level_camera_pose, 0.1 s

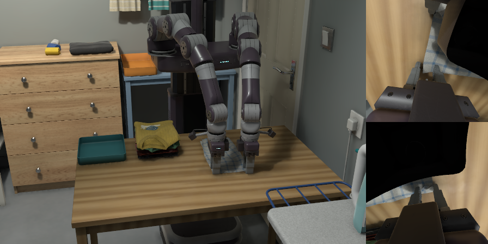R 116 778 1421, -1 100 0, 9 0 -100, 33. L 241 779 1425, 0 100 0, -10 0 99, 34. Base. Camera 792, 0 38 92, 100 1 0
R529694605499600500509500400033 L560695606500600500490500599034 B500500500

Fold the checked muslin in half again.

R529695605
